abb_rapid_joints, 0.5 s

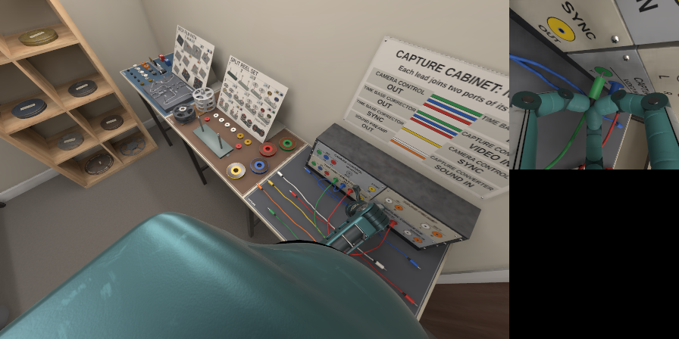R joints 13 12 101 15 -86 63, 565 -132 915, 56 -49 -67, -7 -83 55, 2, tips 0 -15 137, 8 5 135, -3 2 137. Torso joints 732. Base. Camera 80 48 1614, 40 37 -84, 68 -73 0
MoveAbsJ [12.5,11.9,100.8,15.1,-86.4,62.6], vmax, fine, tool0;
g_MoveTo 2.2;
Set_thumb [0.0,-14.9,137.4];
Set_index [8.5,4.9,135.4];
Set_middle [-3.0,1.7,136.6];
Set_torso [732.1];
Set_base [0.0,0.0,0.0];

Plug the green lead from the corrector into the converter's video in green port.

MoveAbsJ [12.1,12.3,100.4,14.9,-85.7,62.4], vmax, fine, tool0;
g_MoveTo 0.0;
Set_thumb [0.0,-7.0,132.1];
Set_index [2.5,0.9,130.4];
Set_middle [6.0,-3.3,129.8];
